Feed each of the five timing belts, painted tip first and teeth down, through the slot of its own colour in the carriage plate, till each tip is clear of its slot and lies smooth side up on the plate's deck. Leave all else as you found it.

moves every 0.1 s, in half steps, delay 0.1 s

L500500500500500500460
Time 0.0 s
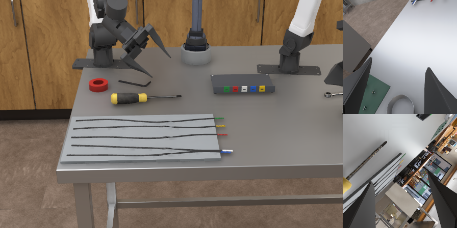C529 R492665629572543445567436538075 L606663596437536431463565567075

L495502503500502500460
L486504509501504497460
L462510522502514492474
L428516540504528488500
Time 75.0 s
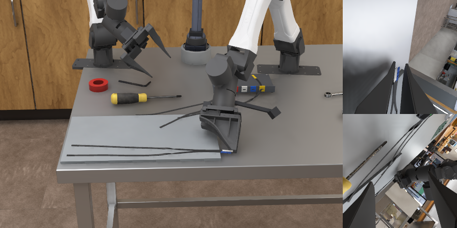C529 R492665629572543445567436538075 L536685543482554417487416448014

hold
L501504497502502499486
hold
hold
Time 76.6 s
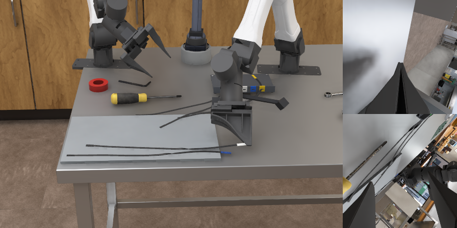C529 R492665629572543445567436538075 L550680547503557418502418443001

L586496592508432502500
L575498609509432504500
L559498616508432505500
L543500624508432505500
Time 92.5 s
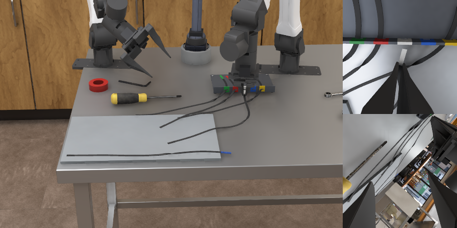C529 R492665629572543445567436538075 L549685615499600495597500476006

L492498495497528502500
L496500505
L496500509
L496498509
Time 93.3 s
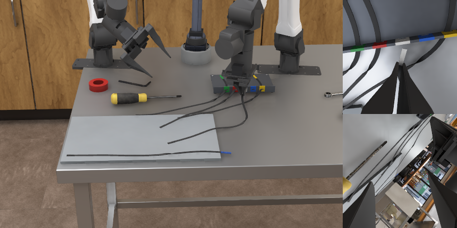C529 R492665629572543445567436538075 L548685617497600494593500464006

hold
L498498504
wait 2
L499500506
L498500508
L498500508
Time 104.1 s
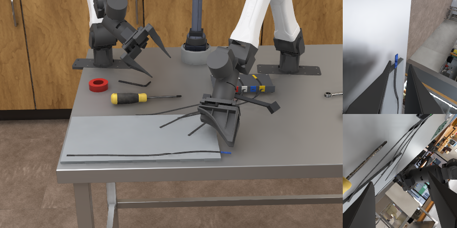C529 R492665629572543445567436538075 L534681546476553419484415449025

hold
hold
L501506494500498500489
L504512491
L504516488500496500500
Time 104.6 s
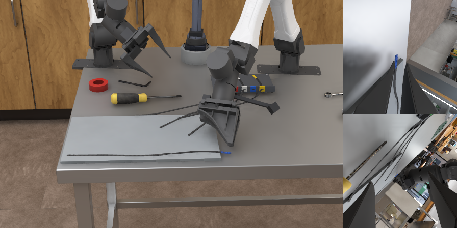C529 R492665629572543445567436538075 L534682546477553419484415449014

L500518486
L499514484500498500500
L497510483502500499500
L496504482
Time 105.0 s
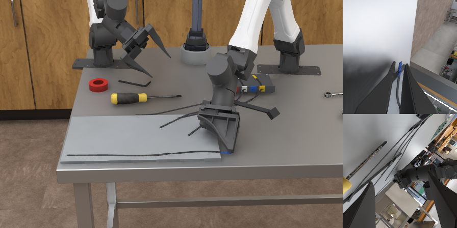C529 R492665629572543445567436538075 L534685543478554419484416448014

L496504482
L497504483
L497506488
L496504490
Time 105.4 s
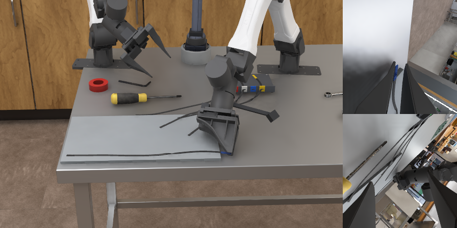C529 R492665629572543445567436538075 L533685540478554419484416448014

L497504492
hold
hold
hold
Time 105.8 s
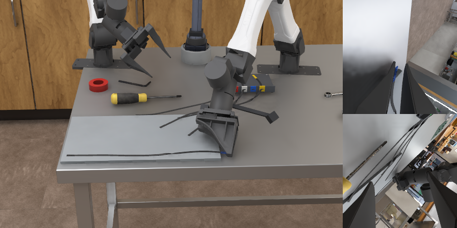C529 R492665629572543445567436538075 L533685540478554419485416448014

L499504498499502498486
hold
hold
hold
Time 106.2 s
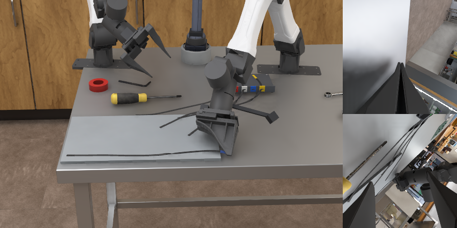C529 R492665629572543445567436538075 L532685539478553418484415449001

L502506499502500499500
hold
hold
hold
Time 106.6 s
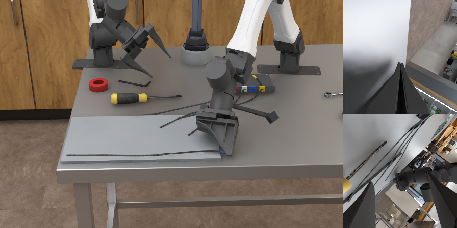C529 R492665629572543445567436538075 L532685540478554418484416449001

L502496496
L507488496502498499500
L521482496509490499500
L540476501518482498500
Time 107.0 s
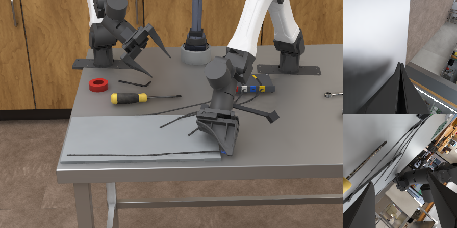C529 R492665628572543445567436538075 L534684539480556420484417446001

L560474505529470498500
L572478514538462497500
L576488528547456499500
L576496542552454500500
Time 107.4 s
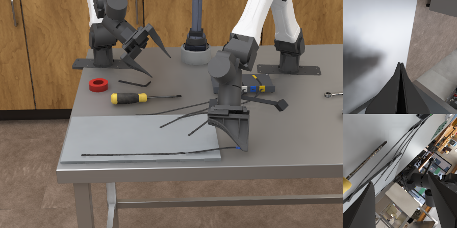C529 R492665629572543445567436538075 L546683542497575433497433426001

L568496552553454505500
L558500558552454508500
L548504569551456510500
L540504579551456513500
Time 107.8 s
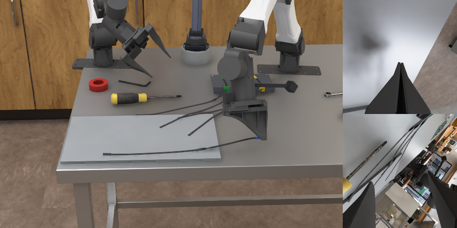C529 R492665628571543445567436537075 L557682553508592463524462411001

L532504584549454519500
L524502584547454522500
L515500585545454526500
L510500588544454529500
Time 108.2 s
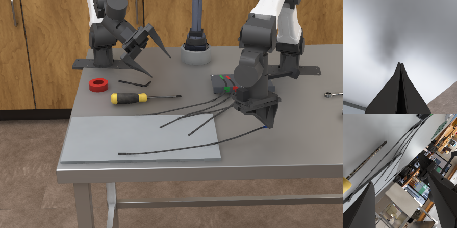C529 R492665629572543445567436538075 L562683569501600494552495415001

L508500587541454531500
L505498587537456533500
L503496583533456538500
L500496583530454540500
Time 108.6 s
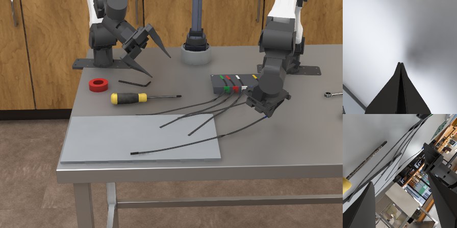C529 R492665629572543445567436538075 L563683585478596517571528435001

L497498582529454543500
L493500582526456545500
L491502584522456546500
L490504586518458543500
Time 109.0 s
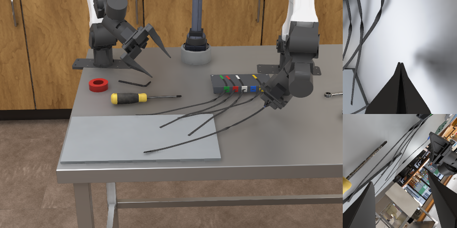C529 R492665629572543445567436538075 L562684600446582521574558464001

L491508591513466536500
L493512590510478527500
L494514570505488516500
L494514544
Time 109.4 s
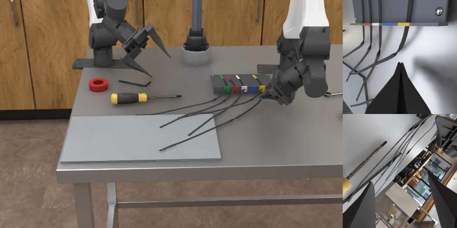C529 R492665629572543445567436538075 L560686616429569517566573481001

L497510521
L499508510503498501512
L499504506503500501500
L499502503
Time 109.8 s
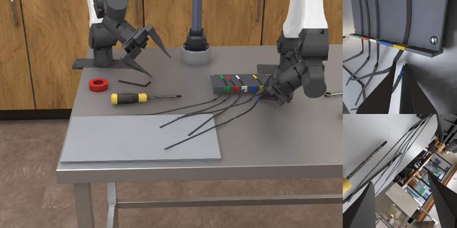C529 R492665628571543445567436537075 L560688619429568517566573481013

hold
L501500502
L506496499500500500500
L510488494496500498500
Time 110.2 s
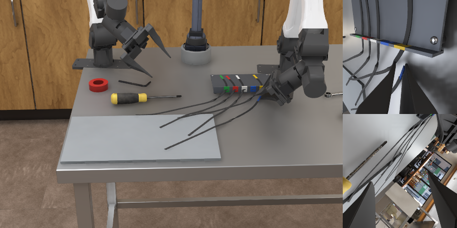C529 R492665629572543445567436538075 L560687619429568517565573481013

L512482490494502490500
L510480489489506479503
L503484489484512463500
L494492487478516450500
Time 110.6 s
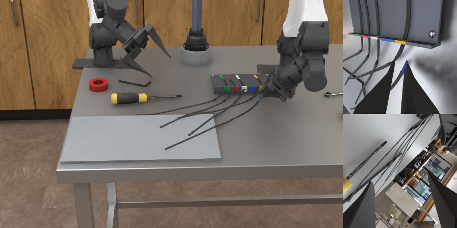C529 R492665629572543445567436538075 L562685617438577515573563475016

L488494489475518442500
L488496489473518439500
L487496491475518438500
L490498492476518439500
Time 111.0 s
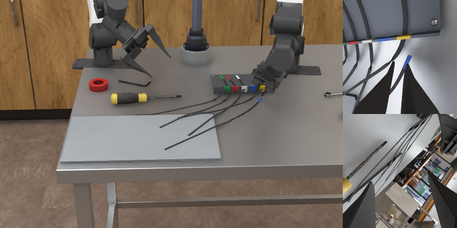C529 R492665628571543445567436537075 L560684616474596508587527458016

L491496494482514452500
L495496496486510466500
hold
hold
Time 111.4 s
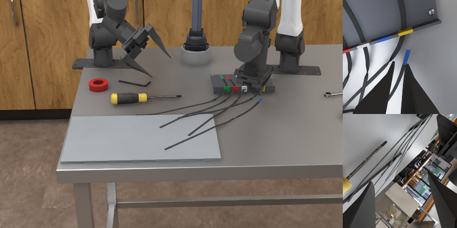C529 R492665628572543445567436538075 L559684615498600499587501450016

L497500499
hold
L501500497
L502504492
L503510486499502498500
L504520481
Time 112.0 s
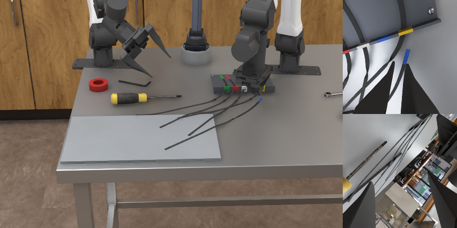C529 R492665629572543445567436538075 L559684614498600499587501450016

L506526480499502498500
L504526488502502499500
L505522497
L505518504
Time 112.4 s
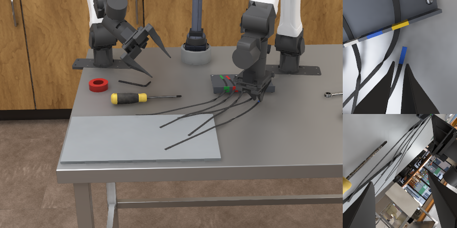C529 R492665629572543445567436538075 L559688612499600499586500449016

L505514504
L506514506502500499491
hold
hold
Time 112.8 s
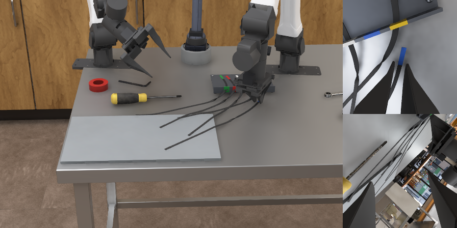C529 R492665629572543445567436538075 L559689611499600498586500449005

hold
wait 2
L503498501502500499500
L500482496500498500500
L490474499498492501500
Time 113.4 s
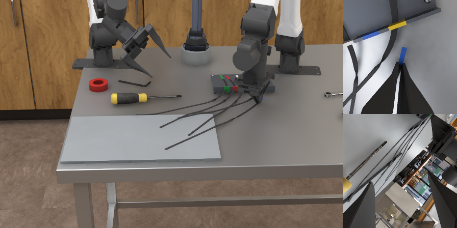C529 R492665629572543445567436538075 L560688612500600499586500449006

L479472504497482502500
L473482510495476503500
L474492514497476502500
L481498514498482501500
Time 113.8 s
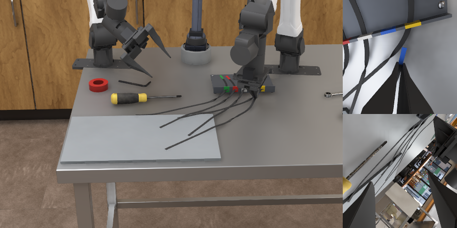C529 R492665629572543445567436538075 L556685613499600498592500460006

L492500514
L500500512
L502500511
L501500509
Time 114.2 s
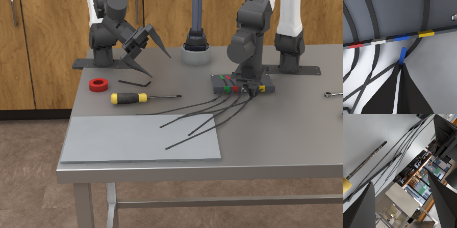C529 R492665629572543445567436538075 L555685616499600498593500464006

L501498509
hold
hold
L501500502
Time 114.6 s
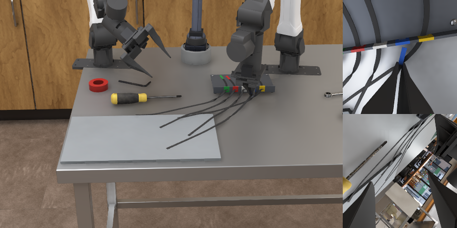C529 R492665629572543445567436538075 L555685617499600498593500464006

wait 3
L501498502
L500498504
L500500507
L500500507
L501500506
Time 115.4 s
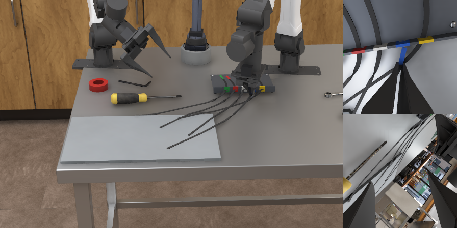C529 R492665629572543445567436538075 L555685618499600498593500464006

L501500506500498500500
L503500505500494500500
L502500503500490500500
L502500503500480500500
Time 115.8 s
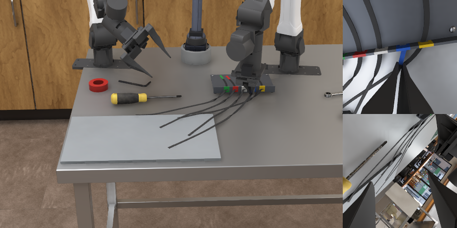C529 R492665629572543445567436538075 L555685619499600498594501466006

L507500503500472500500
L509500504500464500500
L510500505500462500500
L508500505500474500500
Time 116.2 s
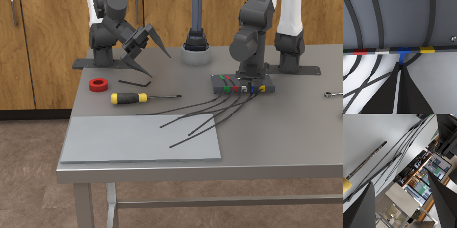C529 R492665628572543445567436538075 L556685619499600498599500484006

L504500502500488500500
hold
hold
hold
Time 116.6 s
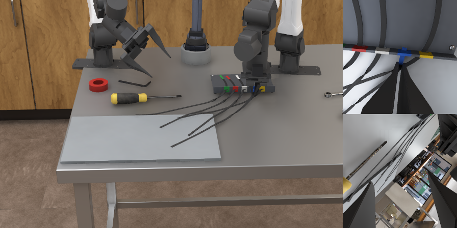C529 R492665629572543445567436538075 L557685620499600499600500492006

L504502507500490500500
L507502515500482500500
L506500525500484500500
L503498527500490500500
hold
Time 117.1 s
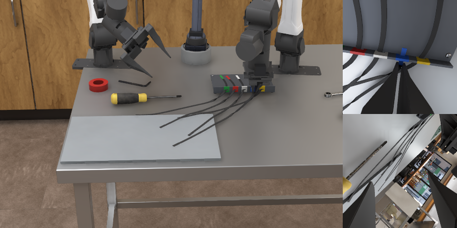C529 R492665628572543445567436538075 L557685623499600499600501500006

L501500509499498498510
L500502504499500498507
L501500506
L502490503
